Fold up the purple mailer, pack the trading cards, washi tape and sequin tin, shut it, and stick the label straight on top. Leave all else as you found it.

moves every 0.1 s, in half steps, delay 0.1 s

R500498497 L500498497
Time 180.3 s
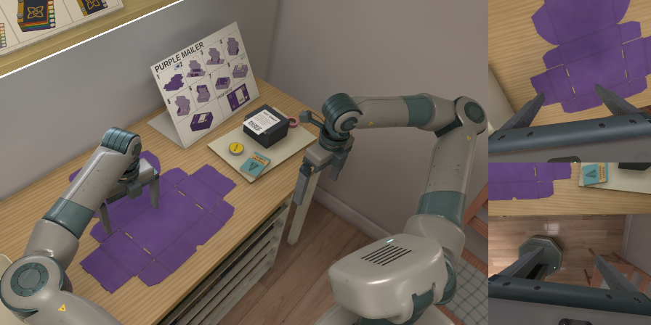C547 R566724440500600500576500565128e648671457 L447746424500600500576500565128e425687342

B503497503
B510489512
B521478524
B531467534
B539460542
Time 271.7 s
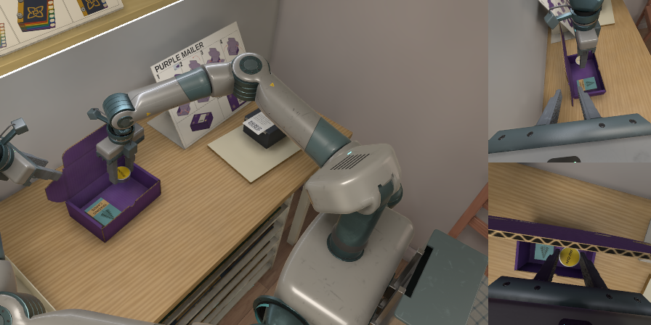C547 R431752465489599508558500582050e519673489 L397718437526580554580513442040e417693330

hold
hold
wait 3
R504498502
hold
hold
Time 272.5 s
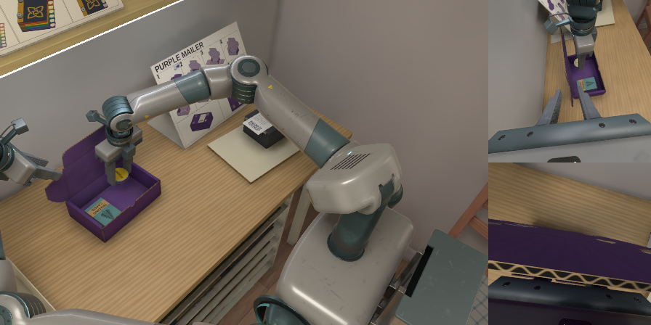C547 R430754466488599508557500582050e518675489 L398718437526580554580513442040e416693330

R501516504
R498538504
R497566505500502500500
R495582504
R497582505500502500500
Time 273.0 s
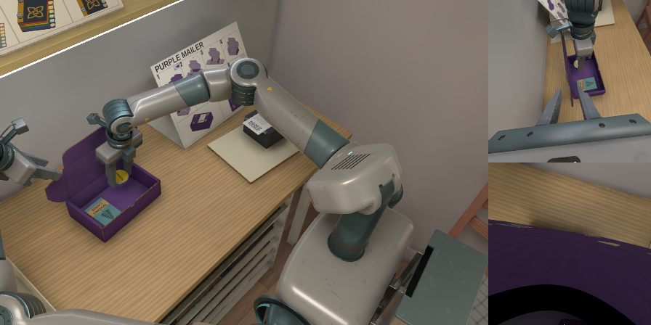C547 R429760467488599508558500582050e517680489 L398718437526580554580513442040e417693330

R497574505
R498558504
R501546502
R501528502
R503514500500500500514
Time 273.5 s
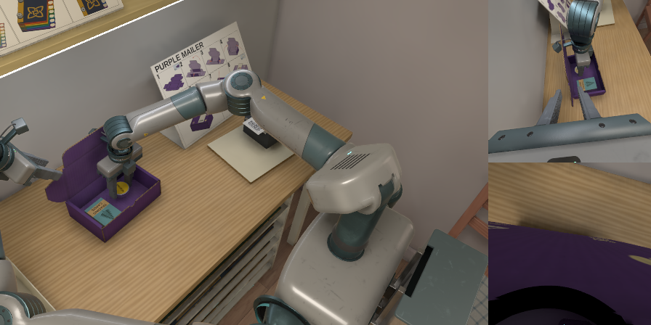C547 R428773467488599508558500581050e515687488 L398718437526580554580513442040e417693330

R503504500
hold
hold
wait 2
R507472496
R513444491
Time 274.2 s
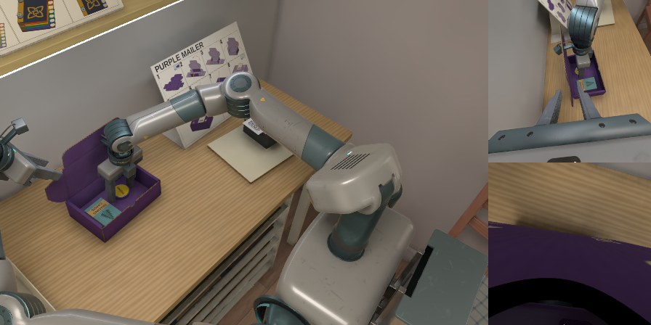C547 R429775467489599508558500581064e515688488 L398718437526580554580513442040e416693330

R522404486
R528380481
R535362483e524416506
R542360488500502500500
R563376506499508498500
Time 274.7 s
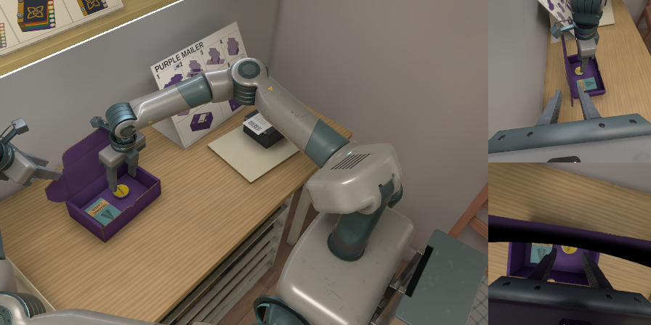C547 R433756465488599509558500581064e519678490 L398718437526580554580513442040e416693330

R587400531499514498500
R606436556499520498500
R619466574499524498500
R624488586499528498500
R627496589499528498500e617496568
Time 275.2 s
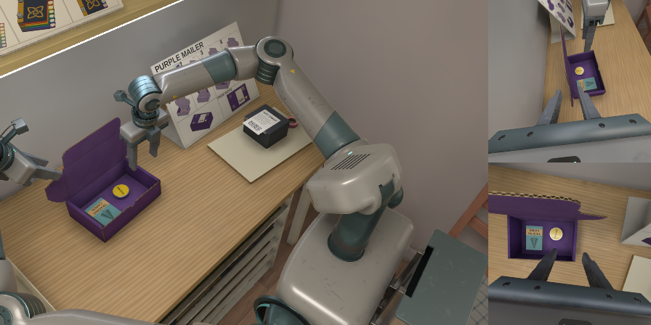C547 R450740472489599509567500575064e533666498 L398718437526580554580513442040e417693330

R628500590499528498500e620500563
R627500589497528497500e623502557
R627500589497528497500e624508552
R625500590497528497500e624512546
R625502590499528498500e627516541
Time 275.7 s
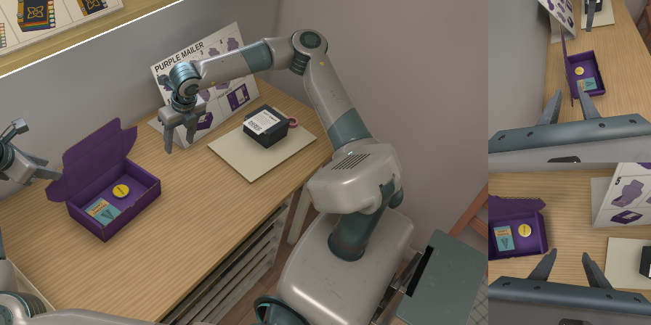C547 R473740490491599510579501561064e557665511 L398718437526580554580513442040e417693330

R625502590499528498500e627518534
R627502589499528498500e627520528
R625500587499528498500
R625500587499528498500
R625500587499528498500
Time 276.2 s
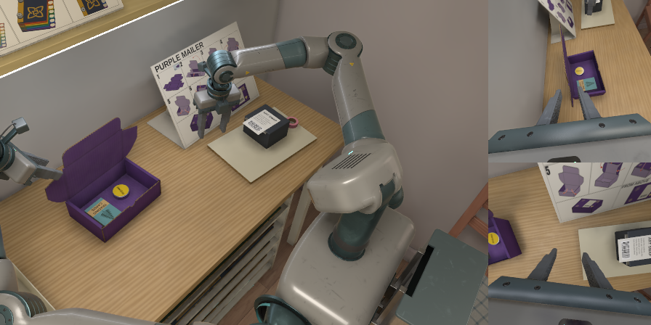C547 R497741507493599510589501545064e583668518 L398718437526580554580513442040e417693330

R627500589499528498500
R625500587499528498500e616528497
R625500587499528498500
R624500589499528498500
R624500589500528497500
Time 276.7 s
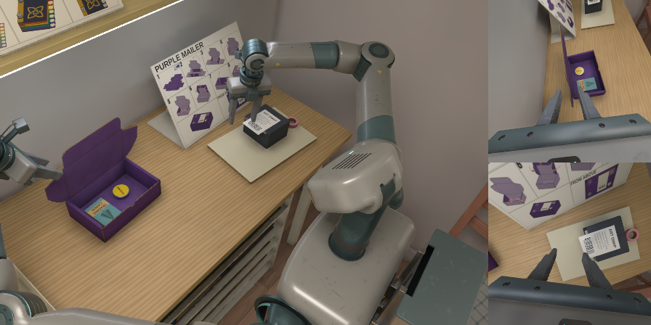C547 R521741524496599510596502528064e607674518 L398718437526580554580513442040e417693330

R624500589500528497500
R624500589500528497500
R625500587499528498500
R625500587499528498500
R625504587499528498500
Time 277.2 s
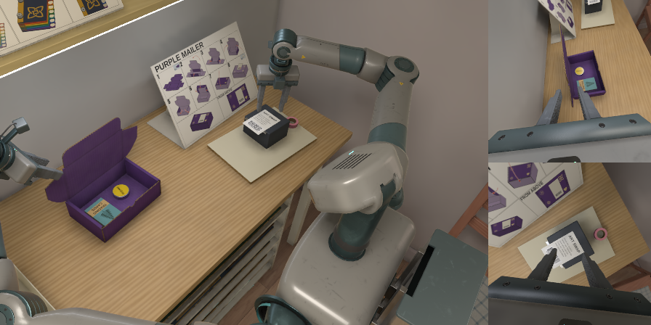C547 R545742542498600509600501510064e627682515 L398718437526580554580513442040e417693330

R621518583500528497500
R613532576500526497500
R593544562500520497500
R570548545502514499500
R543534526502508499500
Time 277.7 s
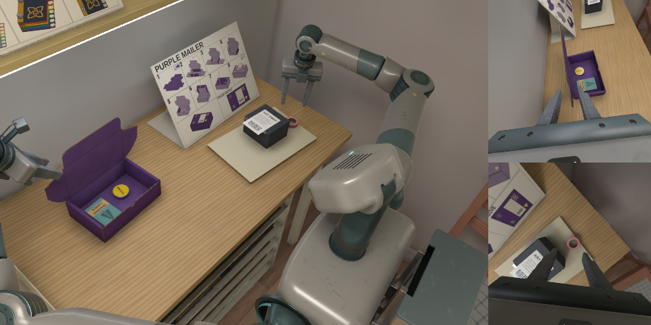C547 R566747557500600508600500493064e639689510 L398718437526580554580513442040e417693330

R523520512
hold
hold
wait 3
R499496496
R498496494
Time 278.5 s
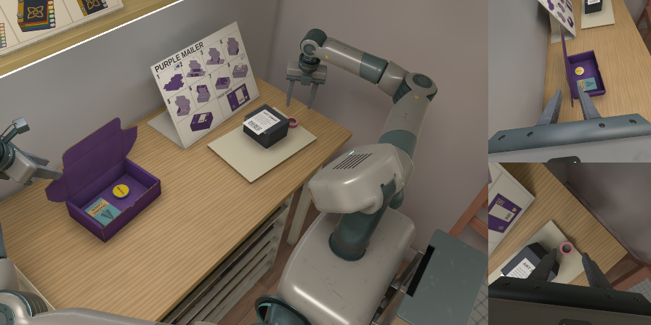C547 R570751560501600508600500491064e642691509 L398718437526580554580513442040e417693330

hold
hold
hold
hold
R495514497
R487534498
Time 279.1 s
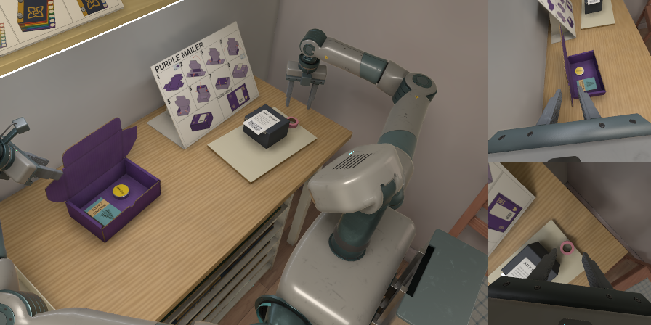C547 R570751559501600509600500491064e642691509 L398718437526580554580513442040e417693330

R486564496
R490584498
R497588497e491506502
R500582497e491504502
R502566496e491502502
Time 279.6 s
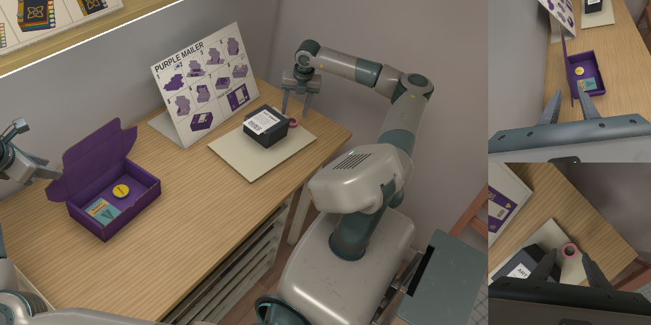C547 R568762559502600508600499491064e640692510 L398718438526580554580513442040e417693330

R500550497e493502504
R500532497e493502504
Re494500502
hold
hold
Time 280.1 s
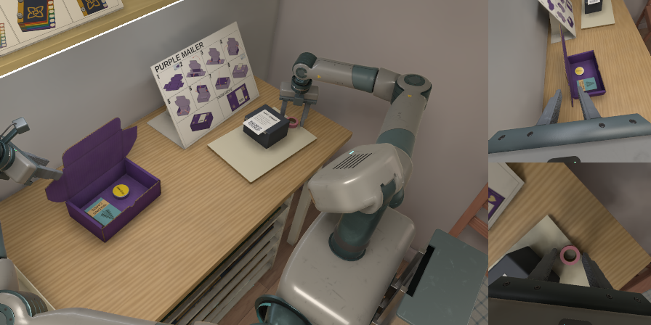C547 R568772559501600508600500491064e640693510 L398718437526580554580513442040e417693330

hold
R500496497500500500470
hold
hold
hold
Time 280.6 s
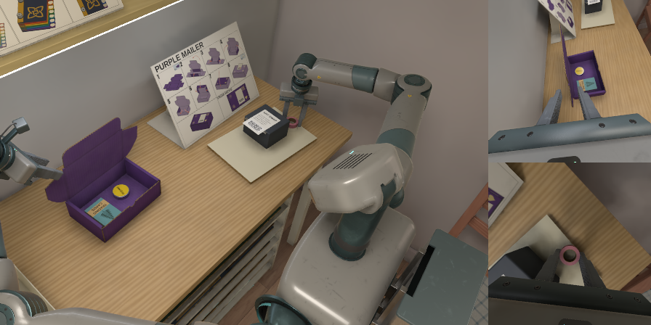C547 R568773559501600508600500491047e640693510 L398718437526580554580513442040e417693330

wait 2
R500472497
R500442497
R500404497
R500376497
R498360494
R490356488500498500500
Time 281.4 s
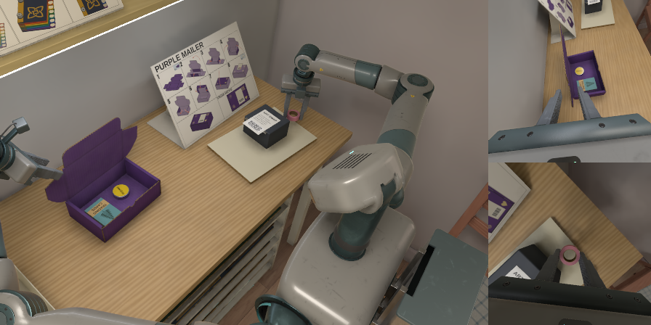C547 R568762559501600509600500491047e641692510 L398718438526580554580513442040e417693330

R466378466500492500500
R438410443500484500500e461464516
R412448420500478500500e450460519
R398476409500474500500
R391492401500472500500
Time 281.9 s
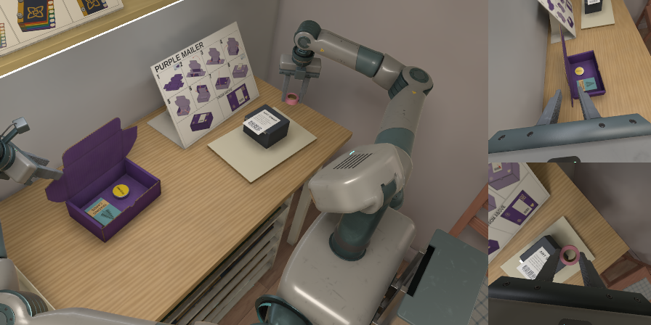C547 R558740551500600509600500498047e635685512 L398718437526580554580513442040e417693330

R390500400500472500500
R387502397498470501500
R387502397498470501500
R387502397498470501500e402464521
R387502397498472501500e397460518
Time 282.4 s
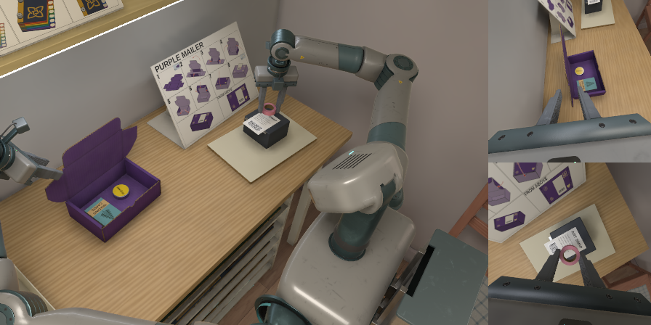C547 R539740535499600509599500516047e624680515 L398718438526581554580513442040e417693330

R387502397498472501500e391458515
R387502397498472501500
R387502397498470501500
R387504399500470500500
R387504399500470500500e371472498
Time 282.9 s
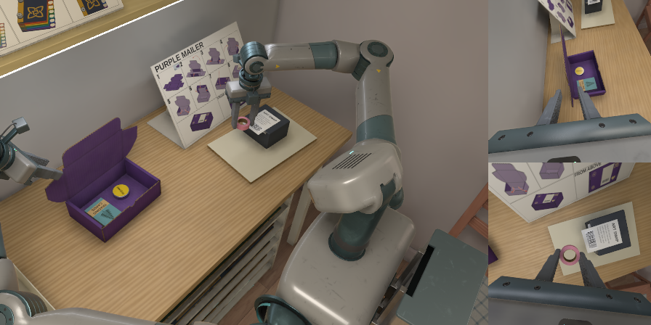C547 R517741515497600508594500534047e604673518 L398718437526580554580513442040e417693330

R387504399500472500500e369472492
R386502398498472501500e365474484
R387502397498472501500e365480479
R388502398498470501500e366484473
R388502398500470503500
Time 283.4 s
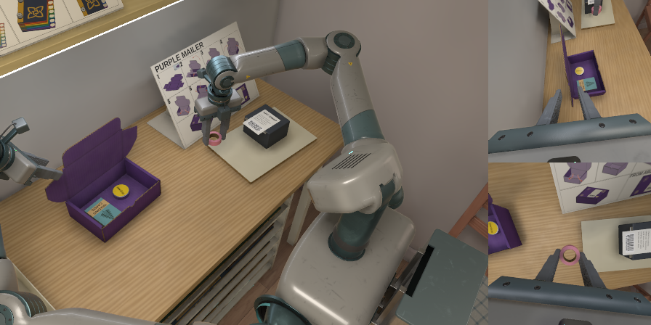C547 R495742497496600507586499551047e579667517 L398718437526580554580513442040e417693330

R387502399500470503500
R388502398501472502500
R388504398500472500500e368498448
R388504398500472500500e370500441
R387504399498470501500e373504435
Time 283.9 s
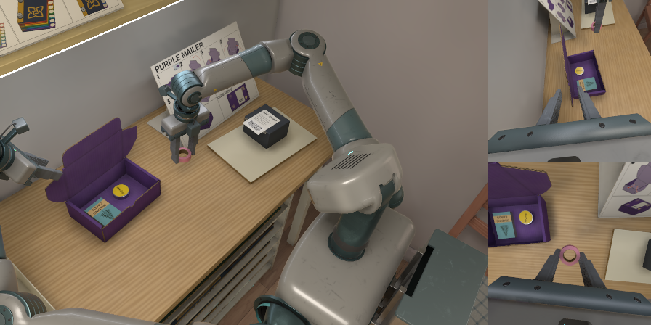C547 R473743478495600507574499567047e553665510 L398718437526580554580513442040e417693330

R387508405500472503500
R387524421500474503500
R395542443500478503500
R413554472
R438556498
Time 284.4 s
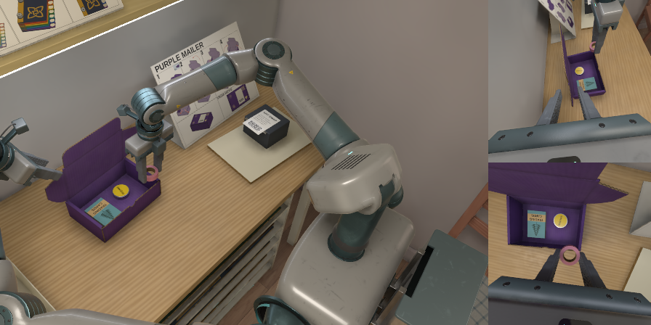C547 R449747460494600505560500580047e527670495 L398718437526580554580513442040e417693330

R465540509
R487524509
hold
hold
hold
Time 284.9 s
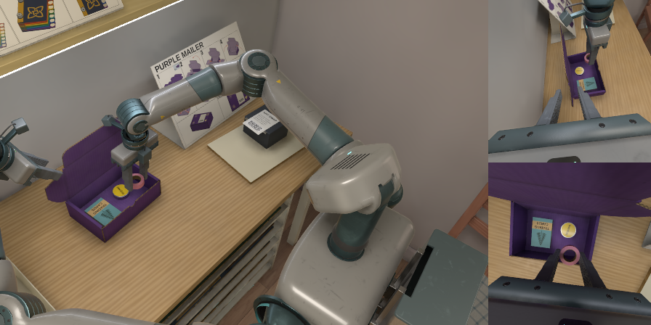C547 R443754461493600505559500581047e524673494 L398718437526580554580513442040e417693330

hold
hold
hold
R504498502
hold
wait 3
